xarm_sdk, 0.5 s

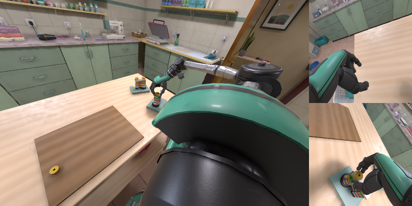R 317 -594 922, 0 0 -100, 85 53 0, 28, tips 15 26 124, 24 70 125, 7 69 125, -10 41 60, -21 40 54. L 549 303 1001, 0 -26 -97, -100 0 0, 31, tips 15 -15 124, 15 -79 125, 6 -44 74, -10 -40 66, -21 -39 60. Base. Head -61 36. Camera 102 -77 1294, 31 -71 -63, -87 -49 12
right.set_servo_cartesian([316.7, -594.3, 922.3, -179.9, -0.2, 121.7])
right.set_gripper_position(252)
right.move_thumb(15.0, 25.6, 123.7)
right.move_index(23.6, 69.5, 125.5)
right.move_middle(6.5, 68.6, 124.7)
right.move_ring(-9.6, 40.5, 59.9)
right.move_little(-21.2, 39.5, 54.3)
left.set_servo_cartesian([549.2, 302.7, 1000.9, -179.9, -14.9, -89.9])
left.set_gripper_position(273)
left.move_thumb(14.7, -15.2, 124.1)
left.move_index(15.3, -78.5, 125.0)
left.move_middle(6.3, -43.5, 74.3)
left.move_ring(-9.6, -40.4, 65.5)
left.move_little(-21.2, -39.3, 59.5)
base.move(0.0, 0.0, 0.0)
head.move(-60.9, 35.7)

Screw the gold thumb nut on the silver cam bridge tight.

right.set_servo_cartesian([317.4, -595.8, 922.9, -180.2, 0.0, 179.8])
right.set_gripper_position(210)
right.move_thumb(14.9, 29.5, 124.4)
right.move_index(23.6, 64.5, 125.5)
right.move_middle(6.5, 64.5, 125.5)
right.move_ring(-9.5, 40.7, 66.5)
right.move_little(-21.0, 38.7, 59.3)
left.set_servo_cartesian([549.6, 302.7, 1000.6, -179.9, -14.9, -89.9])
left.set_gripper_position(276)
left.move_middle(6.3, -43.5, 74.4)
left.move_ring(-9.6, -40.5, 65.6)
left.move_little(-21.2, -39.5, 59.3)
base.move(0.0, -0.1, 0.0)
head.move(-60.8, 35.7)
